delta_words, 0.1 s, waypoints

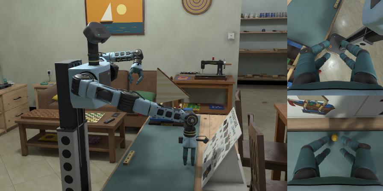R 213 654 1358, 0 100 0, -21 0 -98, 26, tips 19 -21 131, 19 21 131, -19 21 131, -19 -21 131. L -66 368 2015, -11 74 -66, -95 -26 -14, 26, tips 19 21 131, 19 -21 131, -19 -20 131, -19 20 131. Base. Camera 687, 0 23 97, 100 2 0

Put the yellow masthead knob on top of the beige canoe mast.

R down 8 tipaway 0 close 1i500500500m500500500r500499500 L left 1 near 1 tipaway 0 open 1t500500500i500499500m500500500r500500500 B500500500
